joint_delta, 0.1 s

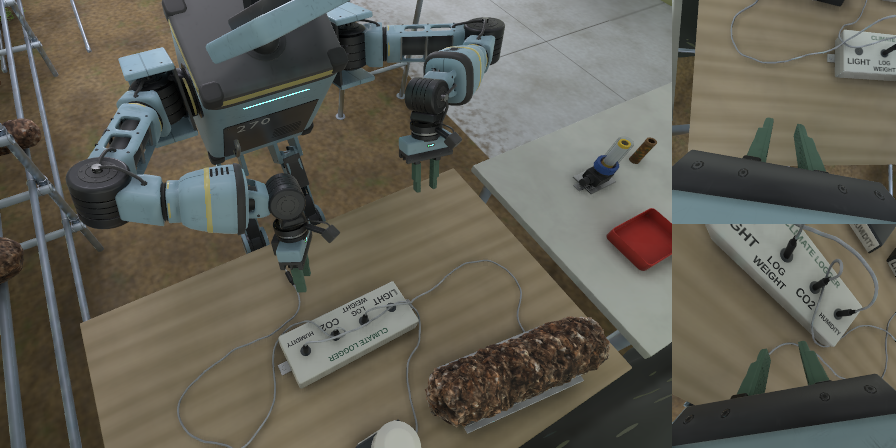R joints 133 30 -104 108 -103 77 23, 549 -116 956, 39 -3 -92, 76 -55 34, 40. L joints 134 59 -92 127 82 -81 -121, 484 232 1018, 42 -7 -91, -17 -98 0, 30. Torso joints 392. Base. Camera 929 -266 1768, -48 29 -83, 46 89 3

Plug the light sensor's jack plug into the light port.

R506473492479542539427500 B500500500
